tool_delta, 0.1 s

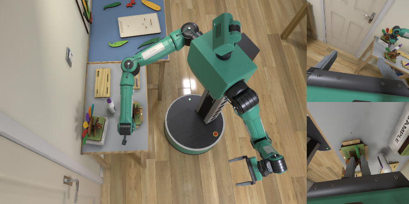R -149 1591 508, -2 92 39, -100 0 -4, 15. L 429 1332 175, -88 45 -14, -25 -20 95, 110. Base. Camera 1734, 1 92 39, 100 -1 0

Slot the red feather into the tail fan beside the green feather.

R465501497501507500500 L500501500500500500500 B500500500
